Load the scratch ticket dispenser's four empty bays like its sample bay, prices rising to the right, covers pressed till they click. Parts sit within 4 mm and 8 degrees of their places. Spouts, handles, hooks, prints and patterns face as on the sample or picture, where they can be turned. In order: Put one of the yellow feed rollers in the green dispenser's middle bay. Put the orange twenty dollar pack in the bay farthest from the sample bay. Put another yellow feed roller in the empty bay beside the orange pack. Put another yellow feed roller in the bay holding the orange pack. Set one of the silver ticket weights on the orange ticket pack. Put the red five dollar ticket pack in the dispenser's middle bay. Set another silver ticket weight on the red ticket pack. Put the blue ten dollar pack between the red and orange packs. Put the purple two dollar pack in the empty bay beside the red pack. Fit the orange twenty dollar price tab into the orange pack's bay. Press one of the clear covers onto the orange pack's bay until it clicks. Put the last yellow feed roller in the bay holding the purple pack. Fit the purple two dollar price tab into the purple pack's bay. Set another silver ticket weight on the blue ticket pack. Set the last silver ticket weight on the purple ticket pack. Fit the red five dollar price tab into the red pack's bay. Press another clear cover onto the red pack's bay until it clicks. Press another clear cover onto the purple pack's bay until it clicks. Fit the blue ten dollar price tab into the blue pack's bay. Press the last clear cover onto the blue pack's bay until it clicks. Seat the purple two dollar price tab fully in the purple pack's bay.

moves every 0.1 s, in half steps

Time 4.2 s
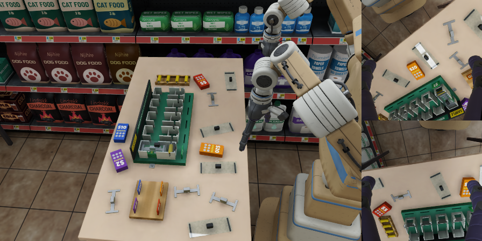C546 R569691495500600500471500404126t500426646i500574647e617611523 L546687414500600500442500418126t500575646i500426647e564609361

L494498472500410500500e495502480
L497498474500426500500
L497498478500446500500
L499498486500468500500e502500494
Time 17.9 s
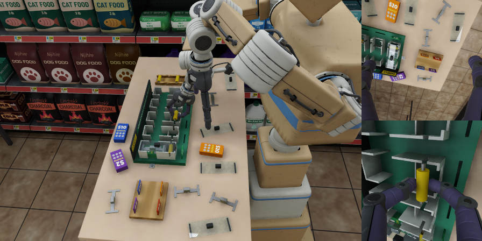C546 R478741490463593504592537491011t500487645i500514646e511650534 L504658416500600500520500402126t500575646i500426647e533586370

R498506504
R500508502
R502508502502500502500
R502508500
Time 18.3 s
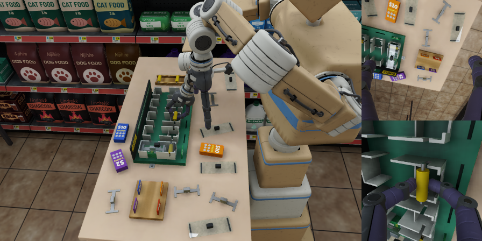C546 R477743491463593504592538491011t500487645i500514646e511651534 L504658416500600500520500402126t500575646i500426647e533586370

R504508500
R504510500
R502510500
R502510500
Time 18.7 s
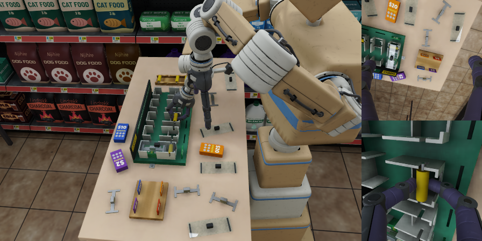C546 R477746491462593505592538491011t500487645i500514646e511652533 L504658416500600500520500402126t500575646i500426647e533586370

R502508500
R502508500
R502508500
R504508502
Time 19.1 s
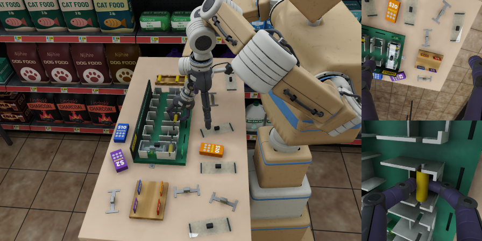C546 R477748491462593505592538492011t500487645i500514646e512654533 L504658416500600500520500402126t500575646i500426647e533586370

hold
R502498500
hold
R502498500
Rt500512495i500483493
Rt500504498i500494498
R502496500t500499500i500501500
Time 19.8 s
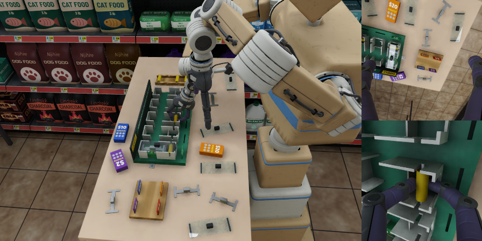C546 R477748491462593505592538491012t500486646i500515646e512654533 L504658416500600500520500402126t500575646i500426647e533586370

Rt500497500i500503500
Rt500496500i500504500
Rt500496500
Ri500503500
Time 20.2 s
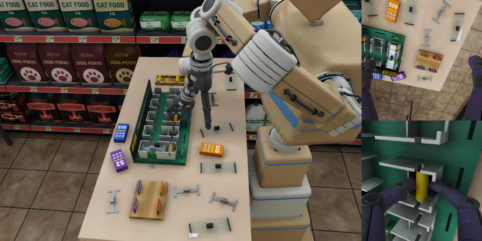C546 R477748491462593505592538492015t500485645i500517646e512654533 L504658416500600500520500402126t500575646i500426647e533586370

Rt500496501i500504501
Rt500495501
R502490500i500505501
R504478500t500494502
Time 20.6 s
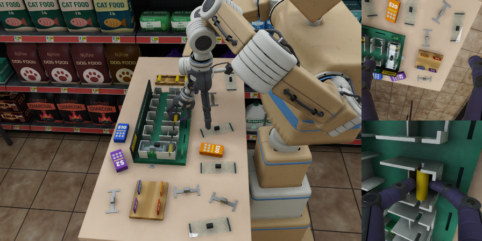C546 R477747490462592505592538491021t500482645i500519646e512654533 L504658416500600500520500402126t500575646i500426647e533586370

R510452493t500495502i500503501
R521434481502492496500t500499500i500499500
R543444451509464483500i500499500
R564468428518432469500t500501500
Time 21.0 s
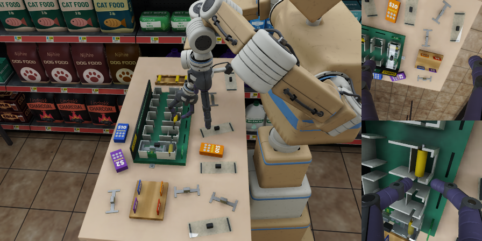C546 R483737484469595502595531508024t500479646i500520647e510648531 L504658416500600500520500402126t500575646i500426647e533586370

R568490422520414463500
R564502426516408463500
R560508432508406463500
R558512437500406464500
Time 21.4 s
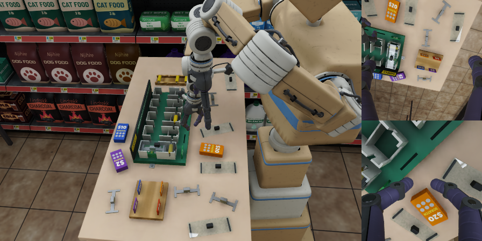C546 R497738469494600500573505568024t500480646i500520647e510645517 L504658416500600500520500402126t500575646i500426647e533586370

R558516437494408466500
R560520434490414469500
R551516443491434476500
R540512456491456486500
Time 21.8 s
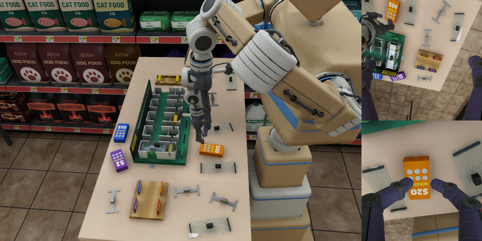C546 R507742457514599497531499595024t500480646i500520647e512647504 L504658416500600500520500402126t500575646i500426647e533586370

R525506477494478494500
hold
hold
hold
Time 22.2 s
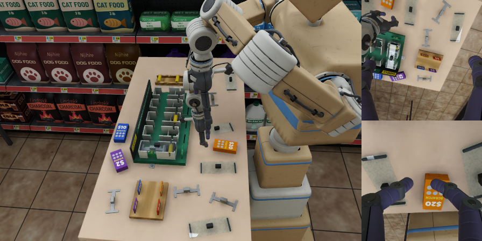C546 R510743454517598496522501598024t500480646i500520647e513647502 L504658416500600500520500402126t500575646i500426647e533586370

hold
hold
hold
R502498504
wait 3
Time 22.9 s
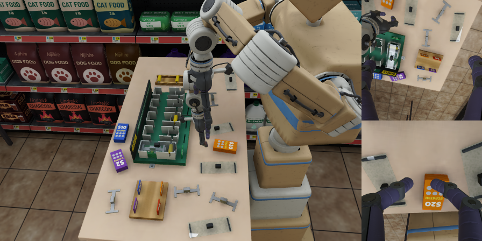C546 R510743454517598496522501598024t500480646i500520647e513647502 L504658416500600500520500402126t500575646i500426647e533586370

R518498507t500488500i500511500
R535498512t500481500i500518500
R555498519i500517500e491498521
R565498522502502500500e493498522
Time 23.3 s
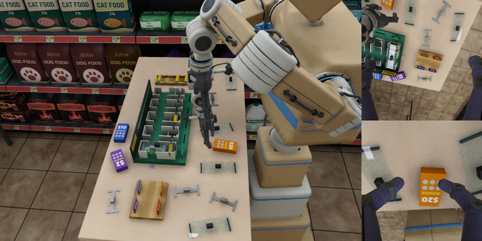C546 R514743456517598496522501598048t500467646i500531647e512647505 L504658416500600500520500402126t500575646i500426647e533586370

R557498519e497506520
R543498514
R520498507
R508498504
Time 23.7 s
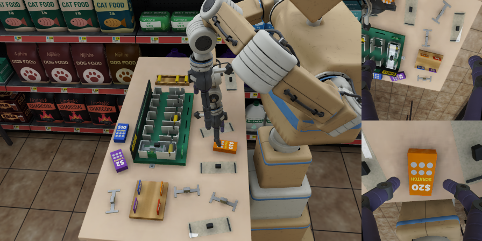C546 R524743459517599496523500597060t500461646i500538647e512649508 L504658416500600500520500402126t500575646i500426647e533586370

hold
hold
R520512497
R534526494
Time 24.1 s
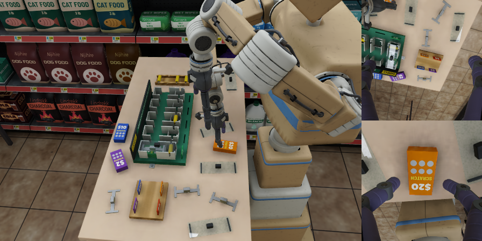C546 R527745458517598496523500597060t500461646i500538647e512649508 L504658416500600500520500402126t500575646i500426647e533586370

R534540494
R522546497
R510544499
R504534502498500500500
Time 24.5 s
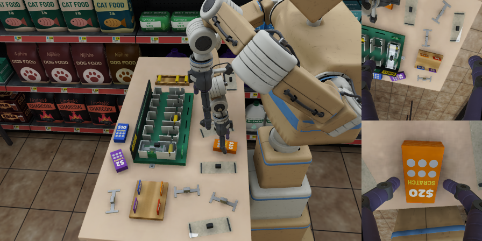C546 R530754457517598496523500597060t500461646i500538647e514656505 L504658416500600500520500402126t500575646i500426647e533586370

R502518502
hold
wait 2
Rt500505500i500495500
hold
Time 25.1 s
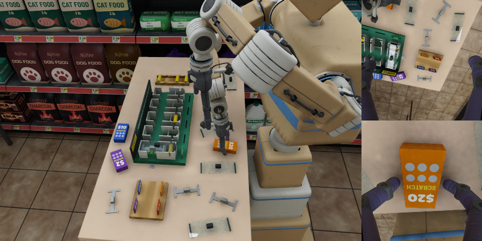C546 R530756458517598496523500597059t500462646i500538647e515658506 L504658416500600500520500402126t500575646i500426647e533586370

Rt500505500i500495500
Rt500505500i500495500
Rt500505500i500495500
Rt500505500i500495500
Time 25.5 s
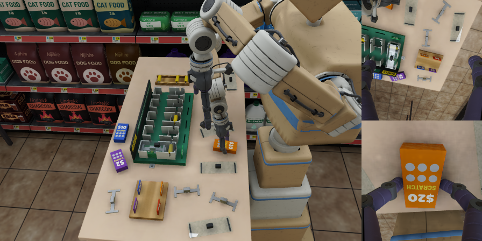C546 R530756458517598496523500597048t500467646i500532647e515658506 L504658416500600500520500402126t500575646i500426647e533586370

Rt500500499i500495500
Rt500504499i500494499
Rt500511497i500485496
Rt500518495i500477492
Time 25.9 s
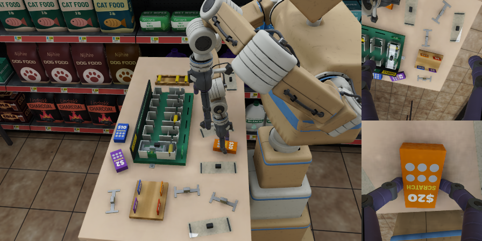C546 R530756458517598496523500597044t500469646i500530647e515658506 L504658416500600500520500402126t500575646i500426647e533586370

R502484502t500518495i500476492
R502460502t500518495i500475492
R485440521504516502500
R459432552508542504500
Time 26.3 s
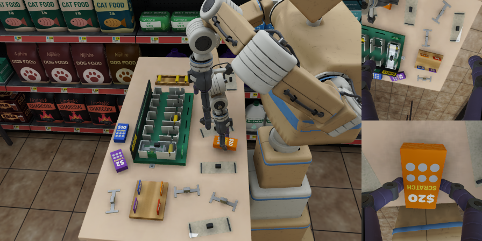C546 R529749459516599496527500596042t500470646i500529646e513654508 L504658416500600500520500402126t500575646i500426647e533586370

R434440578512570505500
R427458588512586505500 L502498504
R429472588512594507500
R431476584512598507500e498478572
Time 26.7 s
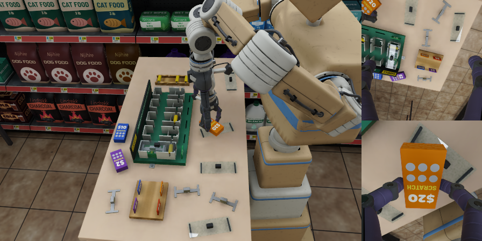C546 R514740476510599496575495566042t500470646i500529646e510648526 L504658416500600500520500402126t500575646i500426647e533586370

R436478576510598507500e499470556
R440480572509598510500e503474554
R442482569507600510500
R442484571505600510500
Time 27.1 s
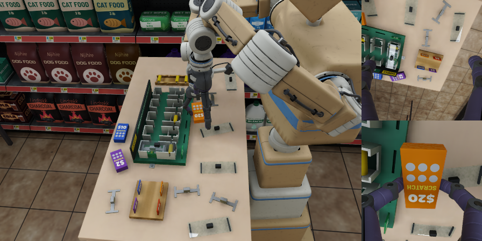C546 R501736491502600498600498501042t500470646i500529646e511643538 L504658416500600500520500402126t500575646i500426647e533586370

R444488569501596510500
R440488572499600512500
R440490572497600512500
R438492574497598512500
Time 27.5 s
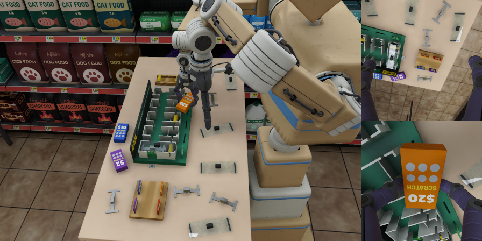C546 R489735504495600499582504443042t500470646i500529646e514644550 L504658416500600500520500402126t500575646i500426647e533586370

R434494578495598512500
R429492584491598513500
R425494590491592511500
R423498591491580511500e507502514
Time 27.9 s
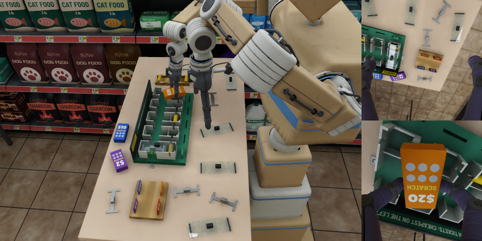C546 R473734523486599501518503402042t500470646i500529646e518645557 L504658416500600500520500402126t500575646i500426647e533586370

R434508576493560510500e500506502
R457518551496530506500e500516494
R481520523
R494510504500500502500
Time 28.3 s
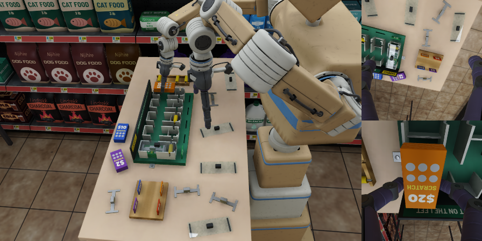C546 R462738535483599501490500400042t500470646i500529646e518647558 L504658416500600500520500402126t500575646i500426647e533586370

hold
hold
R504496498
hold
hold
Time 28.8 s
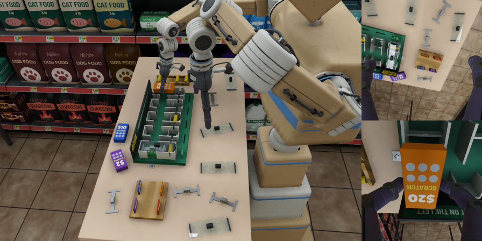C546 R462738535482598501490500400042t500470646i500529646e518648558 L504658416500600500520500402126t500575646i500426647e533586370

R504496494
hold
hold
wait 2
R502500498500500498500
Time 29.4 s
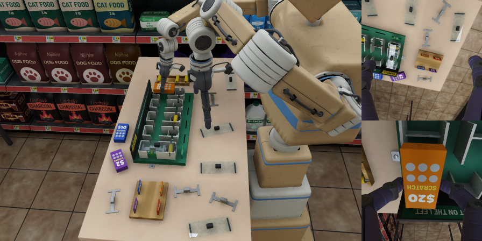C546 R462738535482598501490500400042t500470646i500529646e518648557 L504658416500600500520500402126t500575646i500426647e533586370

R502502498
R504506498502500498500
R504508500
R504508498
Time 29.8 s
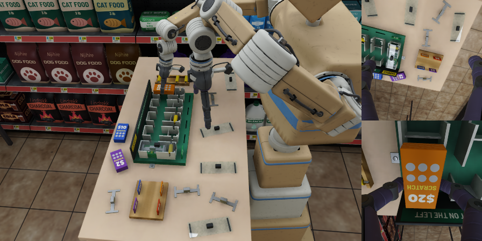C546 R462740534484599502490500400042t500470646i500529646e517649556 L504658416500600500520500402126t500575646i500426647e533586370

R504508498
R504508498
R502508500
R502508498
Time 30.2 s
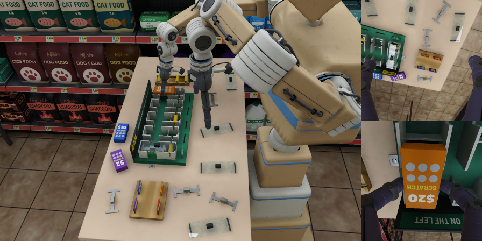C546 R462743535484599502490501400042t500470646i500529646e517650555 L504658416500600500520500402126t500575646i500426647e533586370

R504508498
R504508500
R504508500
R504508498
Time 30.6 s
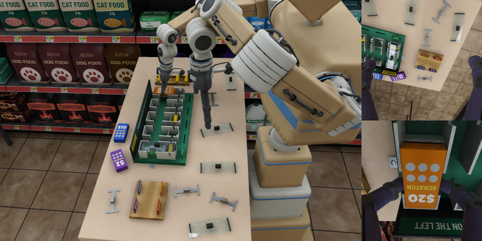C546 R462745535484599502490501400042t500470646i500529646e517652554 L504658416500600500520500402126t500575646i500426647e533586370

R502508498
R502508500
R504508500
R504508498
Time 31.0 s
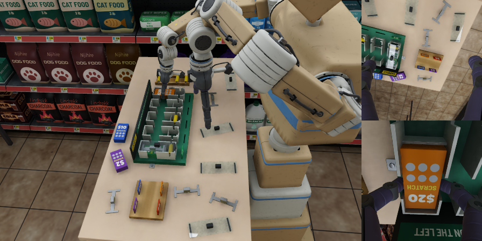C546 R462747535484599502490501400042t500470646i500529646e517653553 L504658416500600500520500402126t500575646i500426647e533586370

R504508498
R504506498
R504506498
R502506498
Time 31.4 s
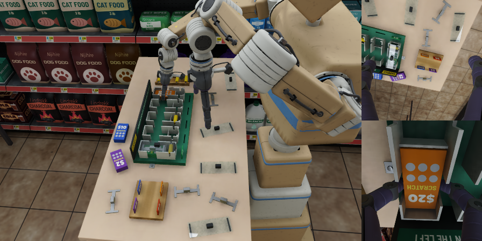C546 R462750535484599502490501400042t500470646i500529646e517655553 L504658416500600500520500402126t500575646i500426647e533586370

R502506498
hold
hold
Rt500517496i500476493
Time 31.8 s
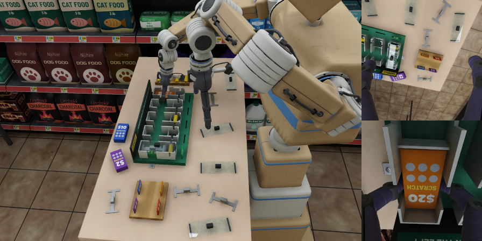C546 R462751534484599502490501400042t500470646i500529646e517655552 L504658416500600500520500402126t500575646i500426647e533586370

Rt500508498i500488497
Rt500499500i500500501
Rt500498500i500502500
Rt500496500i500504500
R504496500t500496500i500504500
Ri500503500
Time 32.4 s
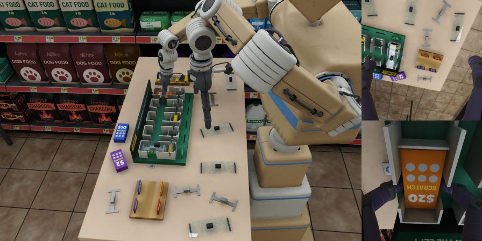C546 R462751534484599502490501400050t500466646i500533647e517655552 L504658416500600500520500402126t500575646i500426647e533586370

Ri500503500
hold
R504490498
R504482498
R504460502500498500500
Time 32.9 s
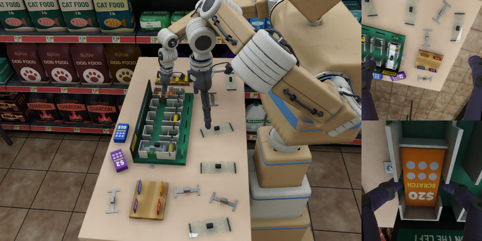C546 R462749534484599502491500400054t500464646i500535647e517655553 L504658416500600500520500402126t500575646i500426647e533586370

R506432506500496500500
R516426529504472498500
R527444561510434495500
R535470578514408493500
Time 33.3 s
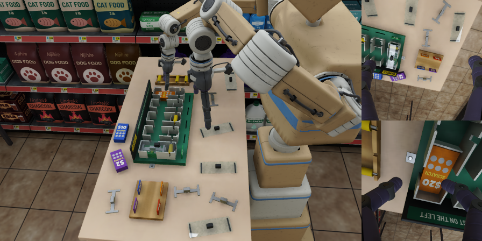C546 R465737543485599501522505403055t500464646i500535647e520646562 L504658416500600500520500402126t500575646i500426647e533586370

R537490578514400493500
R534502572512400493500
R532508568512398493500e517482523
R532512570512398495500e515484521
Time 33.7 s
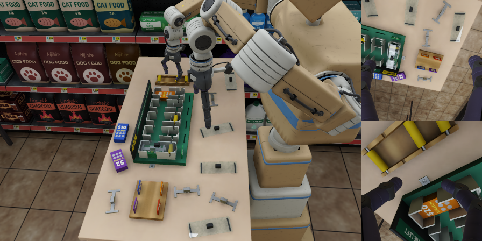C546 R472738559489599500581509442055t500464646i500535647e525642570 L504658416500600500520500402126t500575646i500426647e533586370

R532514572512402495500
R532514566508420496500
R527510557506440498500
R518506537504464500500
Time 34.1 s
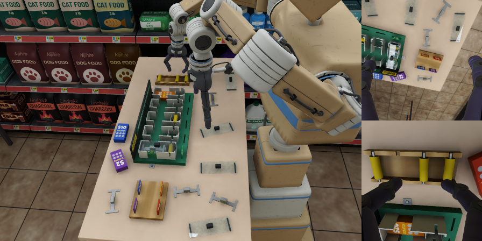C546 R477741571491600500599509487055t500464646i500535647e529640575 L504658416500600500520500402126t500575646i500426647e533586370

R509502514
R504498500
hold
Rt500501500i500499500
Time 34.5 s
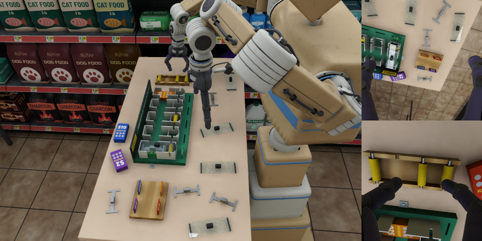C546 R478742573491600500599509493055t500464646i500535647e530641575 L504658416500600500520500402126t500575646i500426647e533586370

R502502496t500512500i500488500
R502512492500502500500
R499518488500504500500t500512500i500488500
R497520488t500503499i500495499
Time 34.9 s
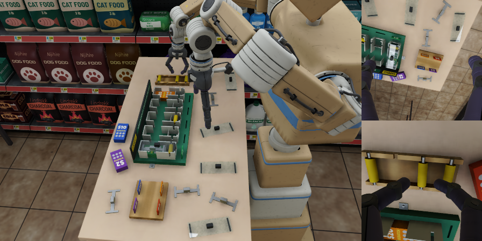C546 R477745572491600500599509492031t500477646i500524647e529642574 L504658416500600500520500402126t500575646i500426647e533586370

R499522490500504500500t500508498i500487497
R502522494t500503499i500495498
R502522496502502500500t500508498i500488497
R502522498t500498502i500504502
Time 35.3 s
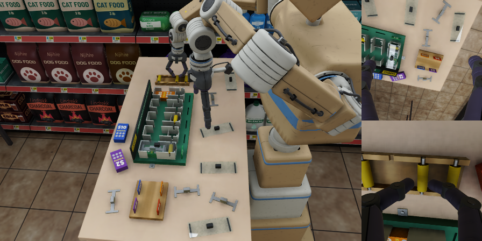C546 R477751571492600501599508490015t500483644i500515644e527646571 L504658416500600500520500402126t500575646i500426647e533586370

R504522496
R502520498
R502514498t500498500
hold
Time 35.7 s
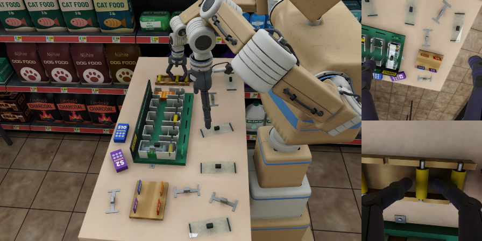C546 R477755571492600501599508490025t500479646i500520647e526649569 L504658416500600500520500402126t500575646i500426647e533586370

R504498498
hold
Rt500501500i500499500
Rt500505500i500495500
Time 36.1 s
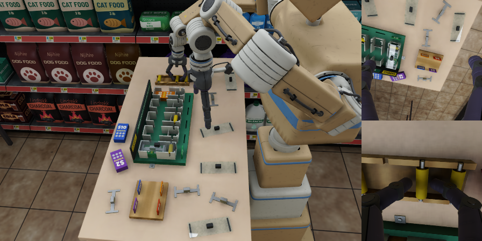C546 R477755571492600501599508490024t500479646i500519647e526650569 L504658416500600500520500402126t500575646i500426647e533586370

hold
Rt500505500i500495500
Rt500505500i500495500
Rt500502500i500495500
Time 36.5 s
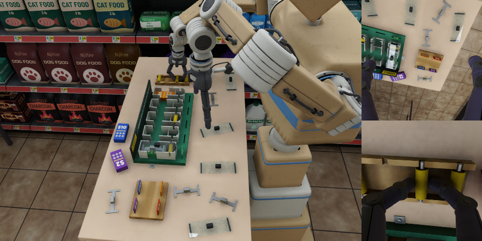C546 R477755571492600501599508490014t500484646i500515647e526650569 L504658416500600500520500402126t500575646i500426647e533586370

Rt500504498i500493497
Rt500509496i500485493
Rt500516493i500477488
R504484498t500516493
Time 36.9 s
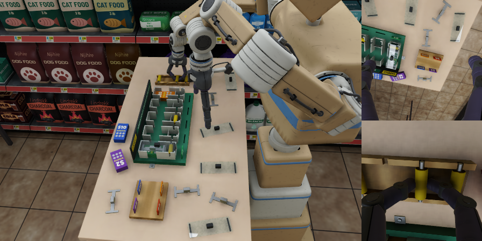C546 R477755571492600501599508490011t500485646i500513646e526650569 L504658416500600500520500402126t500575646i500426647e533586370

R504462498t500516493i500478489
R505438478500500504500
R505422450500500508500i500477489
R507426417501500512500
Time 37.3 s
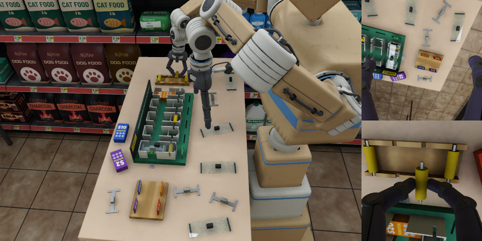C546 R477743564487599501599513490011t500485645i500513646e529642574 L504658416500600500520500402126t500575646i500426647e533586370

R510442395501500516500e502470506
R511462379501500518500e489482491
R511476375501500520500e474498471
R509488373501500520500e464510458
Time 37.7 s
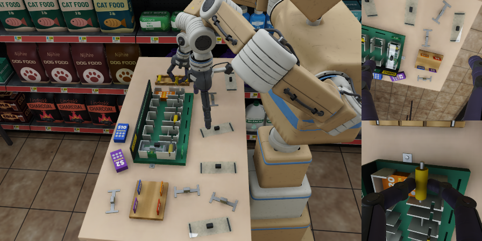C546 R478736544476597503597524490011t500485645i500513646e528638573 L504658416500600500520500402126t500575646i500426647e533586370

R511494373501500520500e455514442
R511500379501500518500e450516431
R509506385501498514500
R507518409500498508500
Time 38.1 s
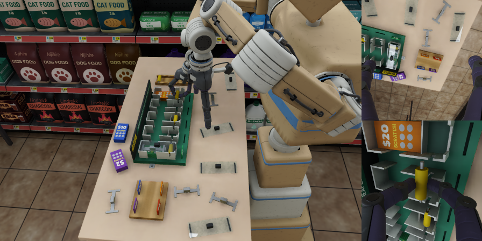C546 R479737519464593504593536491011t500485645i500513646e518642560 L504658416500600500520500402126t500575646i500426647e533586370

R505524446
R505520476
R504508494
hold
